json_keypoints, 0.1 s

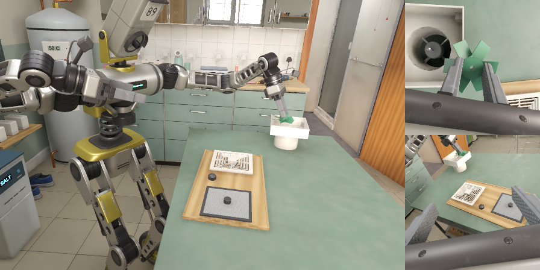R 350 -183 1163, 38 87 -31, 92 -40 0, 110. L 518 406 1013, 41 10 -91, 24 -97 0, 29. Base. Camera 897 -596 1334, -57 73 -39, 78 63 4
{"right": {"points": [305.0, -288.0, 1200.2, 290.4, -157.6, 1162.7, 409.8, -209.0, 1163.0]}, "left": {"points": [468.3, 393.5, 1121.6, 523.7, 382.1, 1013.0, 512.1, 429.2, 1013.0]}, "base": [0.0, 0.0, 0.000]}

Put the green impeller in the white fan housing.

{"right": {"points": [304.9, -287.9, 1200.2, 290.4, -157.6, 1162.7, 409.8, -208.9, 1163.0]}, "left": {"points": [464.6, 437.7, 1117.9, 515.9, 445.4, 1009.2, 509.2, 464.2, 1009.2]}}
